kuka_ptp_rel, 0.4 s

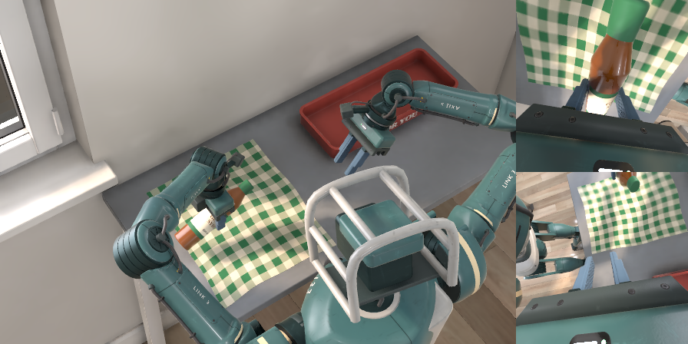R joints 147 67 -121 118 -41 76 -40, 346 -192 208, 1 53 -85, 100 -5 -2, 30. L joints 130 19 -128 97 -54 64 -30, 461 76 86, 5 -4 -100, -100 -3 -5, 48. Torso joints 260. Base. Camera -471 592 1686, 49 -33 -80, -56 -83 1

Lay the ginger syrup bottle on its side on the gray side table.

L: PTP_REL {A1 0.32, A2 -13.86, A3 0.03, A4 -4.28, A5 0.68, A6 9.94, A7 4.53}
L: GRIP(37.7)
